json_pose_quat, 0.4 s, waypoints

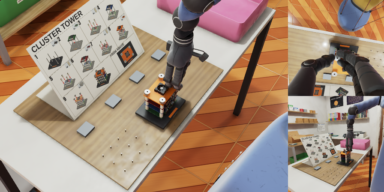R 533 -99 135, -2 4 -100, -43 90 4, 4, tips 0 -14 177, 15 10 177, -15 14 180. Camera -79 463 1088, 51 -35 -78, -57 -82 0
{"arm": {"position": [0.533, -0.099, 0.135], "rotation": [0.003, 0.221, -0.975, -0.022], "gripper": 0.004, "thumb": [0.000, -0.014, 0.177], "index": [0.015, 0.010, 0.177], "middle": [-0.015, 0.014, 0.180]}}

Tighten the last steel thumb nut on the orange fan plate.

{"arm": {"position": [0.532, -0.097, 0.135], "rotation": [-0.001, 0.006, -1.000, -0.023], "gripper": 0.000, "thumb": [0.000, 0.002, 0.170], "index": [0.015, 0.006, 0.176], "middle": [-0.015, 0.003, 0.175]}}
